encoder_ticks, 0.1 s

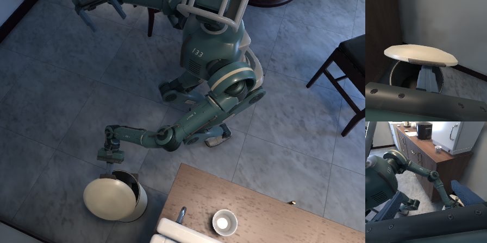R joints 89 36 -38 88 -43 91 -46, 386 -92 1061, -28 87 -40, 89 39 23, 110. L joints 69 12 -105 54 29 -84 -60, 629 240 525, 46 69 -56, 84 -55 1, 0. Torso joints 122. Camera 425 610 1707, -17 -37 -91, -92 40 0
3066,2459,1620,3045,1562,3086,1524,110,2832,2183,855,2658,2382,1091,1364,0,122

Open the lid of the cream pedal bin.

3065,2459,1620,3046,1561,3086,1523,110,2871,2223,832,2661,2371,1110,1339,0,122
